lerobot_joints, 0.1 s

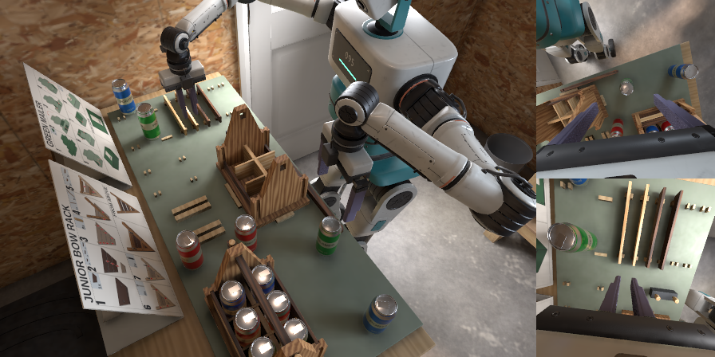R joints 105 32 -113 72 -73 80 115, 566 -232 130, 0 1 -100, -98 -19 0, 24. L joints 129 73 -100 124 -64 107 -126, 320 314 276, 0 0 -100, 0 100 0, 128. Torso joints 389. Base. Camera 631 749 967, -20 -59 -78, -95 32 0
{"right_j1.pos": 104.8, "right_j2.pos": 32.4, "right_j3.pos": -113.0, "right_j4.pos": 72.2, "right_j5.pos": -73.0, "right_j6.pos": 79.7, "right_j7.pos": 115.0, "right_grip.pos": 19, "left_j1.pos": 129.5, "left_j2.pos": 73.3, "left_j3.pos": -99.7, "left_j4.pos": 124.0, "left_j5.pos": -64.3, "left_j6.pos": 106.6, "left_j7.pos": -126.4, "left_grip.pos": 100, "t1.pos": 389.1, "forward.pos": 0.0, "left.pos": 0.0, "turn_left.pos": 0.0}

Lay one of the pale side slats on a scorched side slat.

{"right_j1.pos": 103.8, "right_j2.pos": 37.6, "right_j3.pos": -113.6, "right_j4.pos": 71.4, "right_j5.pos": -74.4, "right_j6.pos": 79.4, "right_j7.pos": 109.3, "right_grip.pos": 19, "left_j1.pos": 129.5, "left_j2.pos": 73.3, "left_j3.pos": -99.7, "left_j4.pos": 123.9, "left_j5.pos": -64.3, "left_j6.pos": 106.7, "left_j7.pos": -126.3, "left_grip.pos": 100, "t1.pos": 389.1, "forward.pos": 0.0, "left.pos": 0.0, "turn_left.pos": 0.0}
